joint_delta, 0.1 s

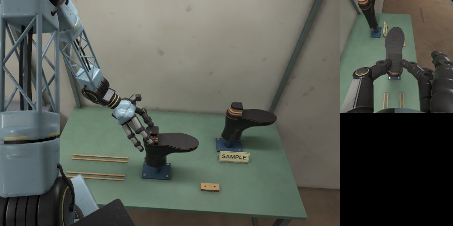R joints 28 42 -8 123 112 -45 67, 366 -459 338, -46 -55 -69, -77 64 0, 20, tips 0 -23 176, 30 97 176, 0 20 178, -30 100 174. Torso joints 782. Base. Camera -291 -71 1151, 58 -44 -69, -58 -82 4

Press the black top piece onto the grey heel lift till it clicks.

R495503495507476512510485t500520491i500500500m500469484 B500500500
